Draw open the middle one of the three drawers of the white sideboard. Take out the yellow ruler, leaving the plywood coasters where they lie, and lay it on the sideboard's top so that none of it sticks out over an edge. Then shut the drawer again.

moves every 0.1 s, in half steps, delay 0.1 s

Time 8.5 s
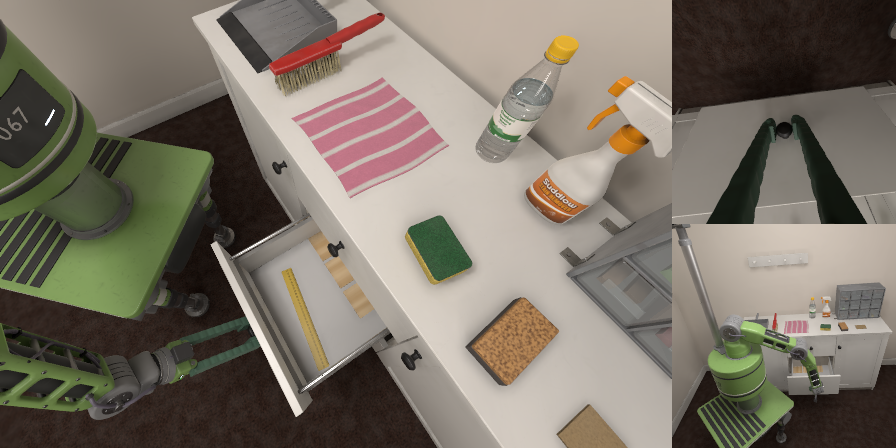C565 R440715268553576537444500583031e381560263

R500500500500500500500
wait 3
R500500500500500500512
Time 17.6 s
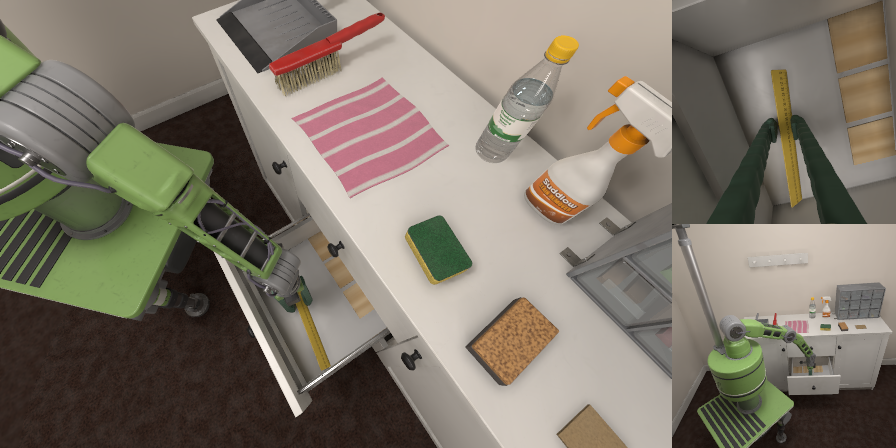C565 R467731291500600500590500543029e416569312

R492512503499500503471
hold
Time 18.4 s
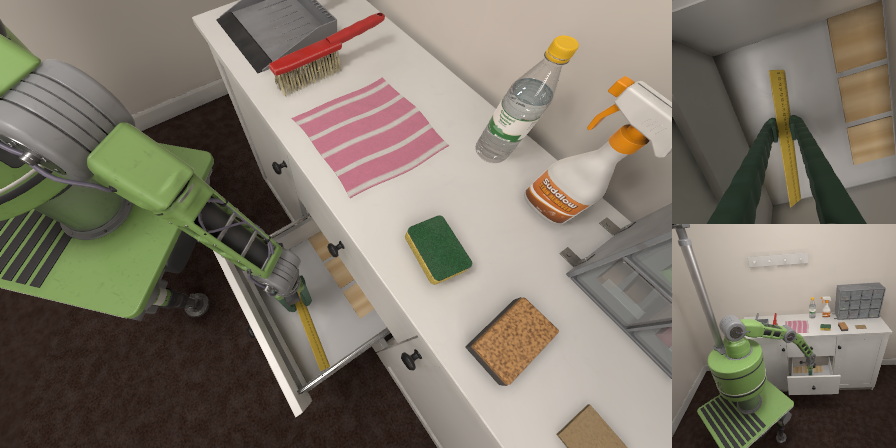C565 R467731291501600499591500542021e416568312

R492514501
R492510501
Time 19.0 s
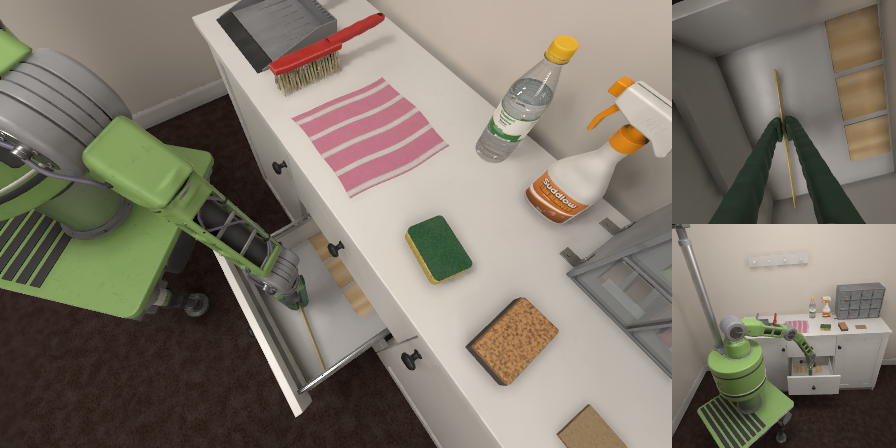C565 R467729291501600499591499542003e418564311

R502466499
R500462500
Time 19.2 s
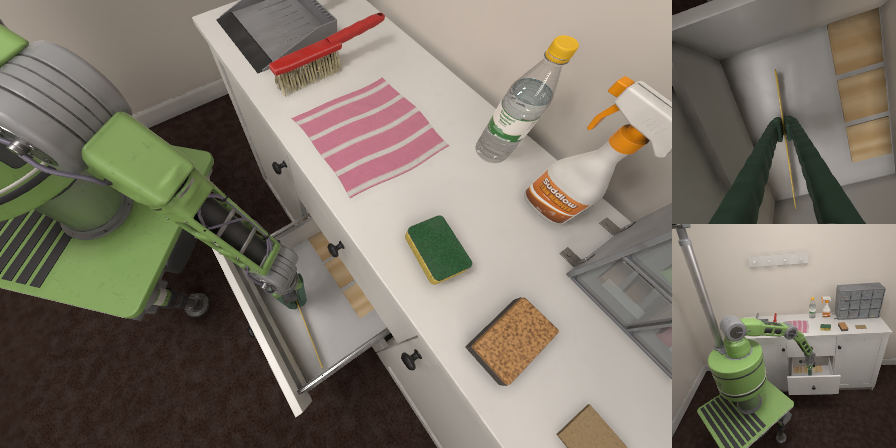C565 R466727291500600499590500543002e420561311

R500468500
R500482500
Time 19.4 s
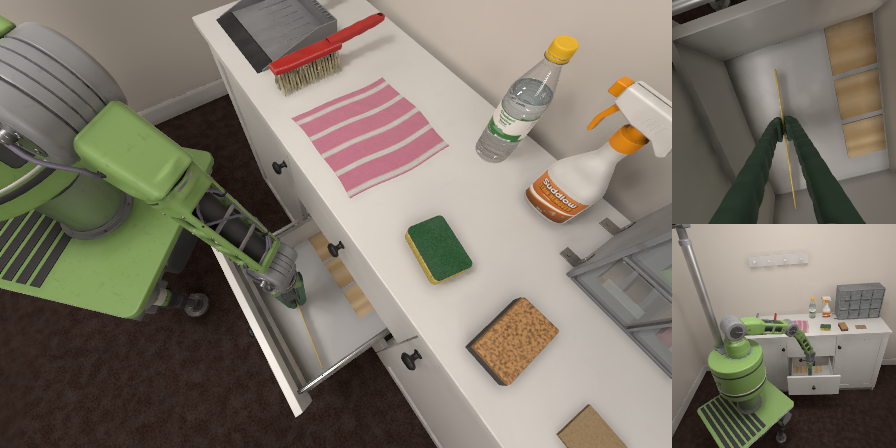C565 R466723291500600499590501543002e422556310

hold
R500500500
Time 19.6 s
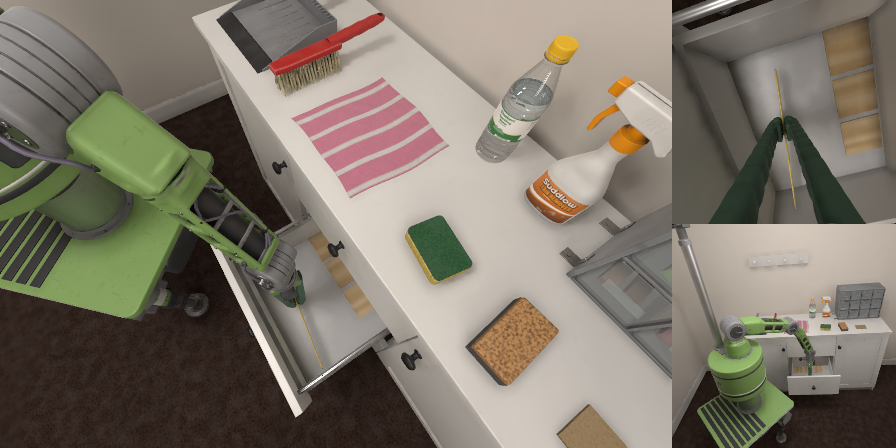C565 R466721292500600499590501543002e423554310

hold
R500494500
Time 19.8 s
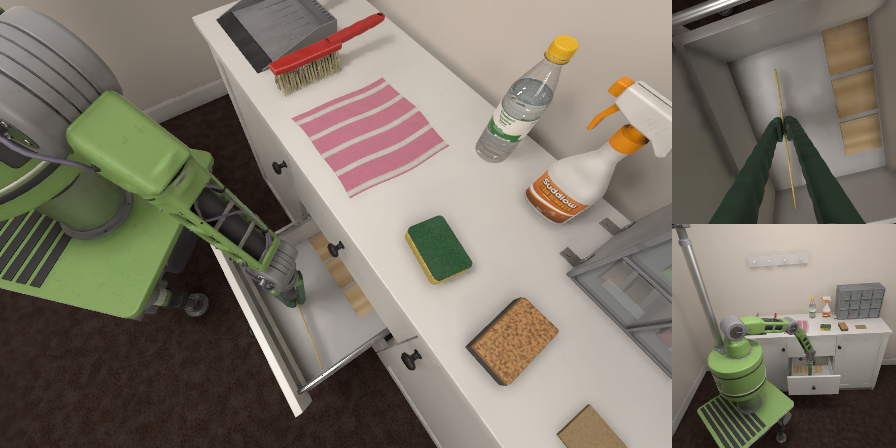C565 R466721292499600499590501543002e423554310

R501476502
R499452504500498500500
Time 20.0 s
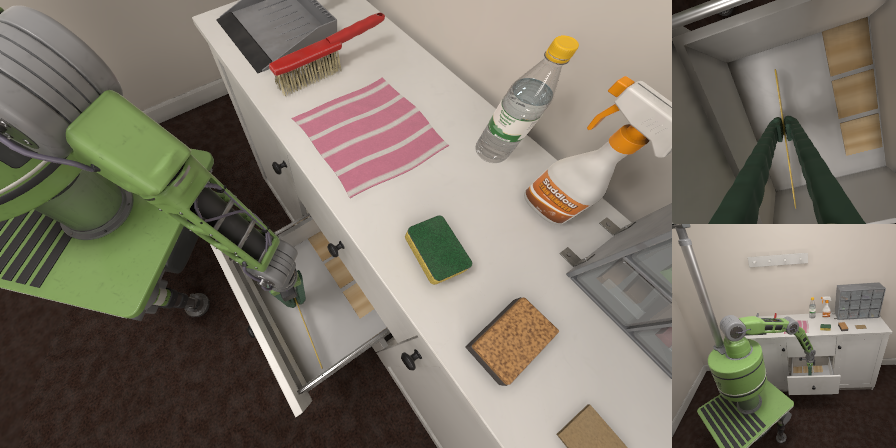C565 R466720292499600499590501543002e423553309

R499426509500496500500
R498408513502496499500
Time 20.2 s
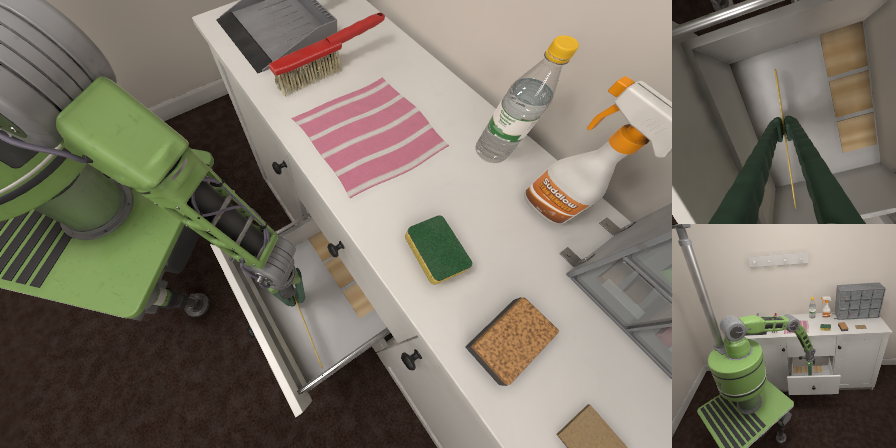C565 R466715292500600499590500543002e425547309

R497396518503496501500
R497392522503496501500
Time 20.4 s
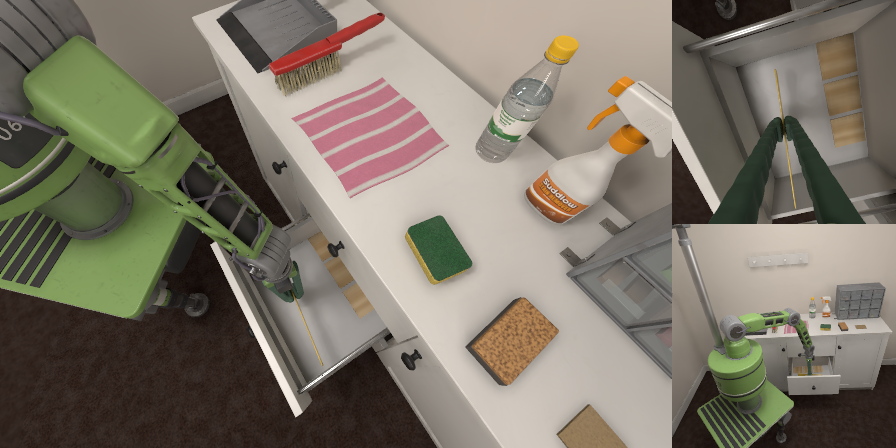C565 R465706293502600499590499544002e427535309

R497392524503496501500
R496394527503496501500
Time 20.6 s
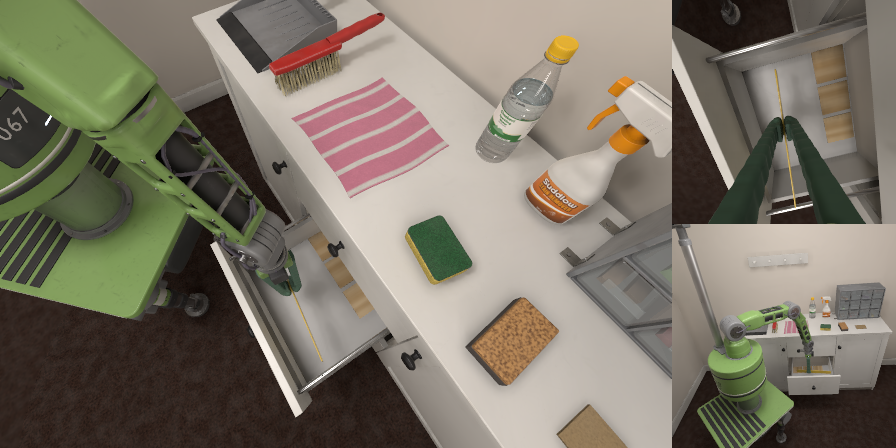C565 R465694296502600499589499546002e429522309

R499394530503496501500
R500394532503496501500
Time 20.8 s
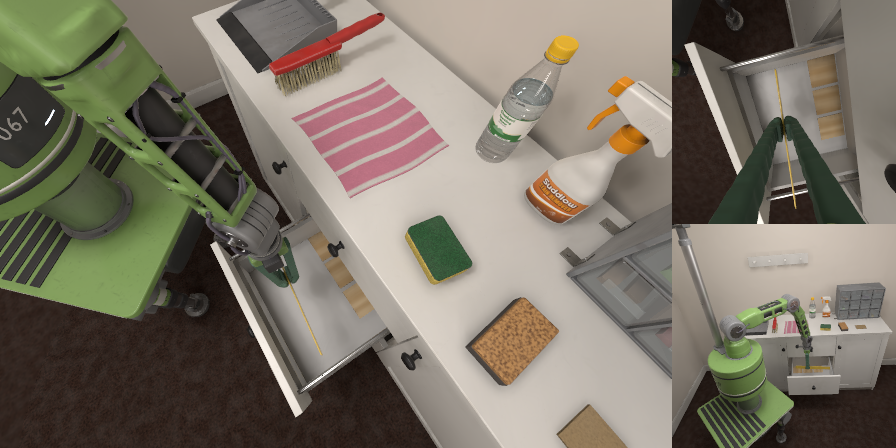C565 R465682298503600500588498547002e429510311

R502394531503496501500
R502394531503496501500
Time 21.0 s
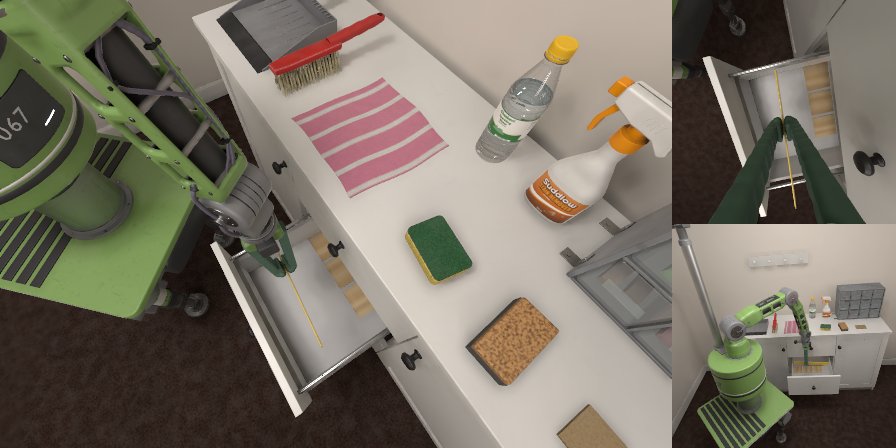C565 R465670302503600500588497548002e428498313

R504394530503496501500
R506394530502496499500
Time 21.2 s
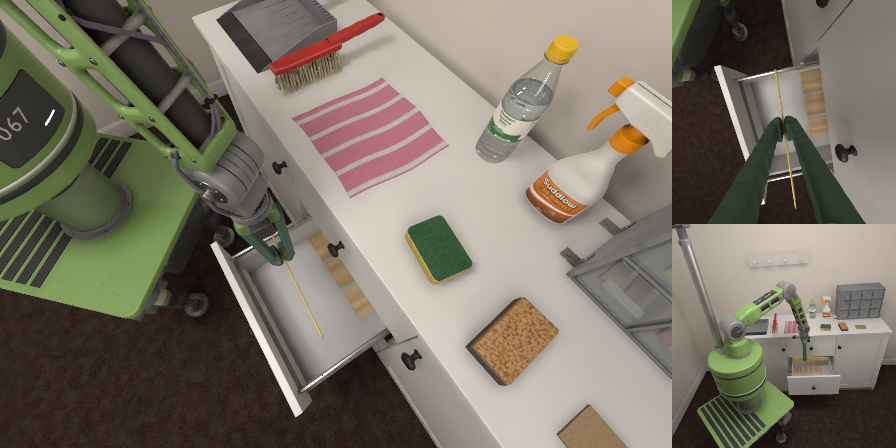C565 R465659305504600501587497550002e426487316

R506394530502496499500
R508394531502496499500
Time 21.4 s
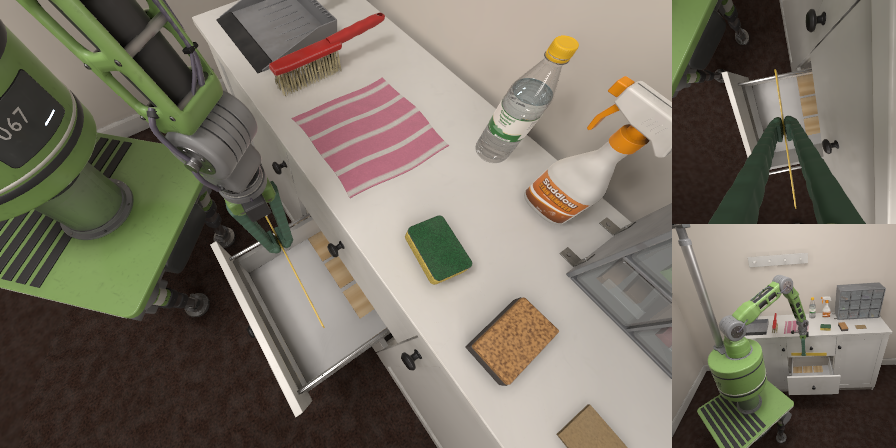C565 R465650308504600501586496551002e423477319

R514398535503496501500
R521402544502496499500
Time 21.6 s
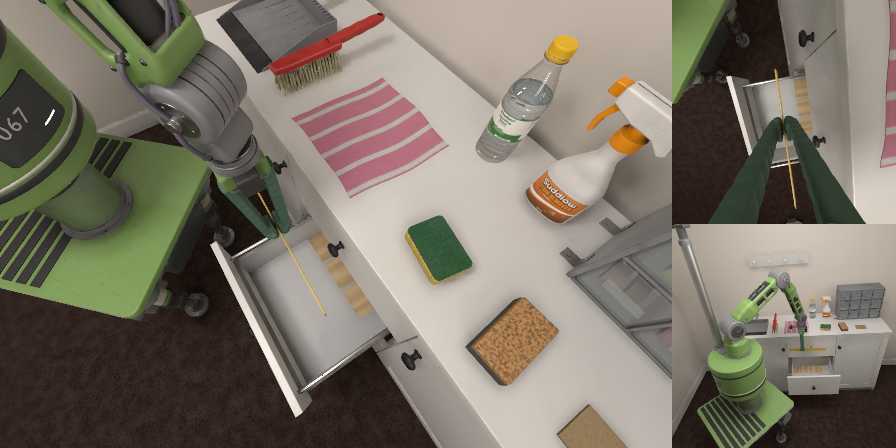C565 R466635312505600501585495552002e419467322

R528408552503496497500
R534414558505496496500
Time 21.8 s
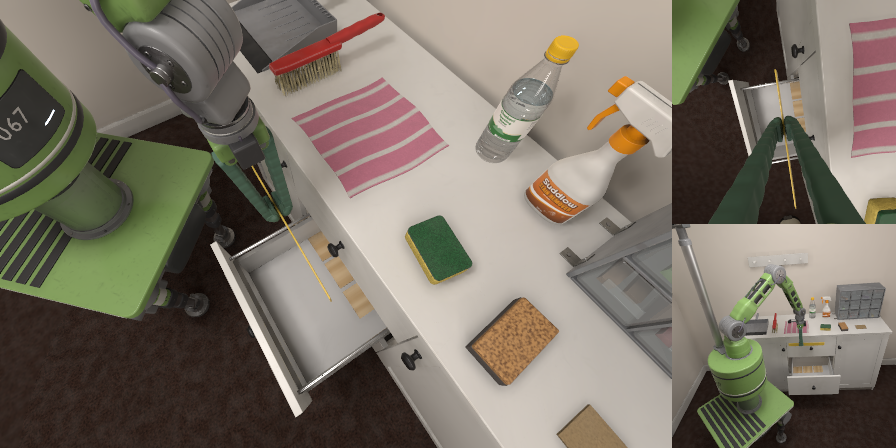C565 R469625316506600502584494553002e415460326

R545428565505498496500
R556442574504498494500
